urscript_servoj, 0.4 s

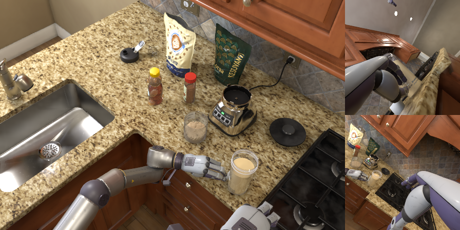R joints -54 -6 75 -57 98 44, 335 -282 453, 17 -9 -98, 95 -25 19, 106, tips 16 -12 136, 28 115 137, 5 116 138, -18 116 134. L joints -9 73 58 -89 -66 32, 693 -139 44, 31 -81 -50, 12 56 -82, 13, tips 17 -38 135, 24 -68 137, 5 -68 137, -11 -30 87. Camera 12 -277 1176, 58 29 -76, 45 -89 1
servoj([-0.9471, -0.1063, 1.3144, -1.0022, 1.7152, 0.7696]) # right
rq_move(0) # right
set_thumb([0.016, -0.012, 0.136]) # right
set_index([0.028, 0.115, 0.137]) # right
set_middle([0.005, 0.116, 0.138]) # right
set_ring([-0.018, 0.116, 0.134]) # right
servoj([-0.1553, 1.2812, 1.0095, -1.5491, -1.1540, 0.5499]) # left
rq_move(224) # left
set_thumb([0.017, -0.038, 0.135]) # left
set_index([0.024, -0.068, 0.137]) # left
set_middle([0.005, -0.068, 0.137]) # left
set_ring([-0.011, -0.030, 0.087]) # left

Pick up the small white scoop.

servoj([-0.1605, 1.3023, 0.9785, -1.5496, -1.1503, 0.5600]) # left
rq_move(210) # left
set_thumb([0.017, -0.033, 0.137]) # left
set_index([0.024, -0.068, 0.138]) # left
set_middle([0.005, -0.069, 0.138]) # left
set_ring([-0.011, -0.031, 0.088]) # left
